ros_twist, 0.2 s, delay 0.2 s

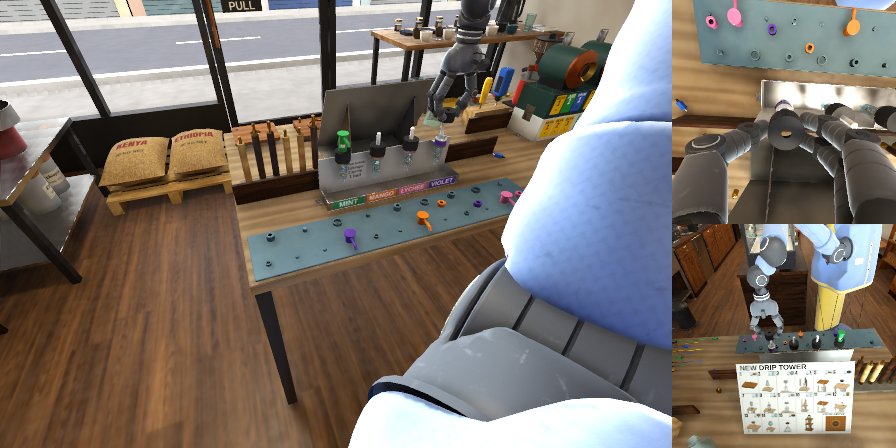R 513 -927 1033, 1 2 -100, 42 91 2, 36, tips 0 -29 176, 15 29 178, -15 29 178. Base. Camera 113 -68 1374, 54 -52 -66, -70 -71 0

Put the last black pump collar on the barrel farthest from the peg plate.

twist: {linear: {x: 0.015, y: -0.004, z: -0.077}, angular: {x: 0.02, y: 0.02, z: 0.00}}
gripper: {position: 0.021}
thumb: {thumb_x: 0.000, thumb_y: 0.000, thumb_z: 0.000}
index: {index_x: 0.000, index_y: 0.000, index_z: 0.000}
middle: {middle_x: 0.000, middle_y: 0.000, middle_z: 0.000}
cmd_vel: {linear: {x: 0.000, y: 0.000}, angular: {z: 0.00}}
